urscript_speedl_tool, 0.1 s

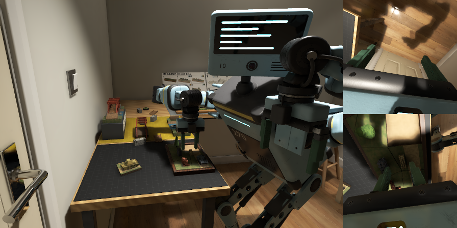R 79 381 814, 0 100 -1, 99 0 12, 45. L 252 212 414, 0 100 0, 36 0 -93, 110. Base. Camera 442, 0 28 96, 100 0 0

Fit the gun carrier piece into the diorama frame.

speedl(in_tool([-0.078, -0.234, -0.043, 0.01, -0.01, 1.01]), a=5) # right
rq_move(136) # right
speedl(in_tool([0.000, 0.000, 0.000, 0.00, 0.00, 0.00]), a=5) # left
rq_move(0) # left
set_base([0.000, 0.000, 0.00])
